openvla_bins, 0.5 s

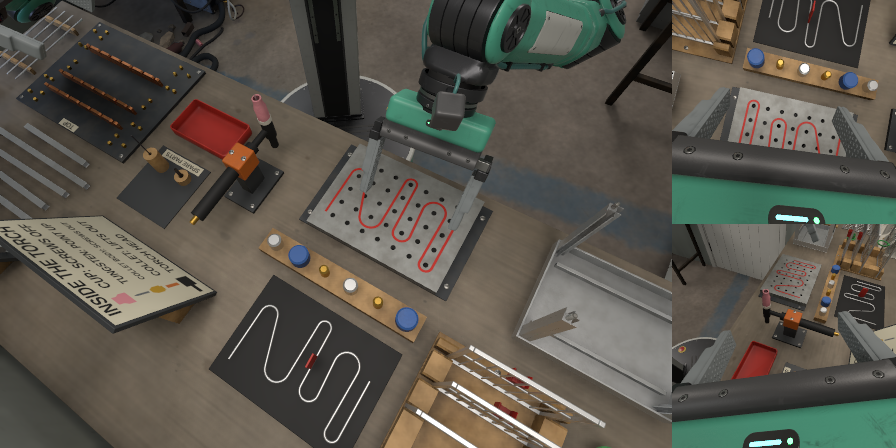R -358 -262 499, 90 35 27, -14 81 -57, 110. L 94 -31 485, -19 79 58, -88 -41 26, 110. Camera 1454, -9 -39 -92

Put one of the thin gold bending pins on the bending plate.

128 128 128 128 128 128 255 113 187 153 143 119 94 105
